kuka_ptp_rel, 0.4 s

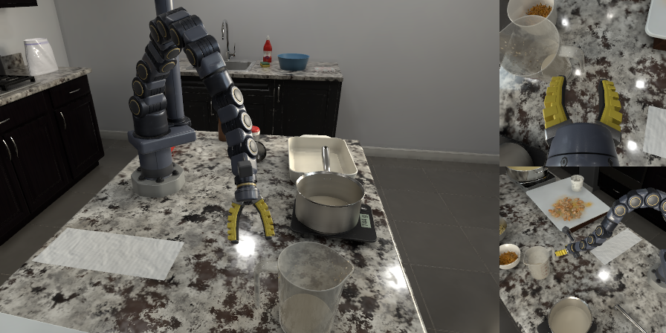R joints -17 15 12 27 53 -13 152, 535 -20 152, 65 -35 -68, -59 -79 -15, 48. Camera 948 -329 565, -71 53 -46, 59 81 0

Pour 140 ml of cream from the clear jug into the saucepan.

PTP_REL {A1 -0.11, A2 -2.48, A3 -0.39, A4 0.69, A5 7.66, A6 0.09, A7 -7.40}
GRIP(88.2)
